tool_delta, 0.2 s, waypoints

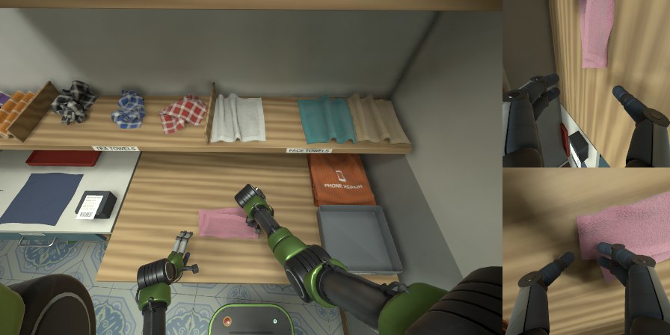R 32 963 382, -11 99 2, -98 -12 18, 33, tips 0 -26 146, 12 24 146, -12 24 147. L -241 876 264, 12 58 80, -9 81 -58, 78, tips 0 49 145, 12 -47 146, -12 -47 146. Base. Head 0 54. Camera 1013, 0 81 58, 100 0 0

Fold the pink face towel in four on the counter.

R500502511502500499501t500500500i500500500m500500500 L500500500500500500501t500500500i500500500m500499500 B500500500 E504500
